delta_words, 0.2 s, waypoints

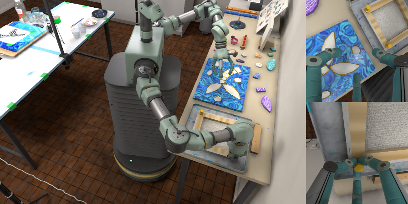R 405 1035 615, 13 98 13, 77 -18 61, 6, tips 0 -8 145, 11 6 146, -11 7 146. L 400 884 1047, 15 88 -44, -37 -36 -86, 70, tips 0 43 147, 37 -22 147, -37 -22 147. Base. Camera 1074, 0 73 68, 100 0 0

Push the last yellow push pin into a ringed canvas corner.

R right 0 tipaway 0 close 1t500498500i502501500m498500500 L right 1 near 1 tipaway 0 open 1t500501500i500500500m500500500 B500499500
